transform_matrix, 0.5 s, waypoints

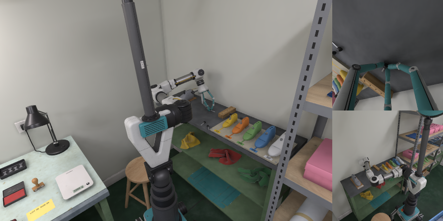R 332 -624 1, -45 -8 -89, 35 -93 -9, 7, tips 0 -18 200, 5 4 199, -5 4 199. Base. Camera -764 304 813, 78 -39 -49, -49 -87 -9
matrix: 0.819 0.350 -0.454 0.332 0.352 -0.932 -0.084 -0.624 -0.453 -0.091 -0.887 0.001; gripper: 0.007; thumb: 0.000 -0.018 0.200; index: 0.005 0.004 0.199; middle: -0.005 0.004 0.199
base: 0.000 0.000 0.000

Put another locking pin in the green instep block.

matrix: 0.769 0.438 -0.465 0.317 0.450 -0.888 -0.093 -0.623 -0.454 -0.138 -0.880 0.020; gripper: 0.000; thumb: 0.000 -0.005 0.196; index: -0.003 -0.009 0.194; middle: 0.002 -0.006 0.195
